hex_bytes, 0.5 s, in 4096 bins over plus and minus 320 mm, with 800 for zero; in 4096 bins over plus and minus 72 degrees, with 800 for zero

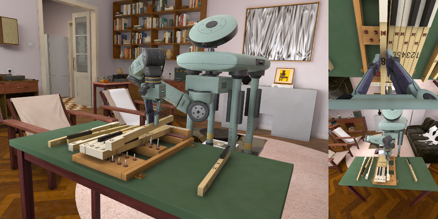R -34 215 914, 3 100 4, -86 1 51, 14. Base. Camera 1229, 1 18 98, 100 -4 0

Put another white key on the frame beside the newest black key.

7FD812814801806825FF5800800800
